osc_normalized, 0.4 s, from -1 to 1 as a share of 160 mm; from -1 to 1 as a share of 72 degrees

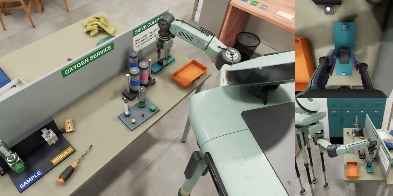R 816 61 55, 0 0 -100, 85 53 0, 47. Base. Camera -168 407 961, 61 -16 -78, -23 -97 3

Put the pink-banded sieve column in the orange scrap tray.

[0.001, 0.002, 0.582, 0.000, 0.000, 0.000, -0.19, 0.000, 0.000, 0.000]
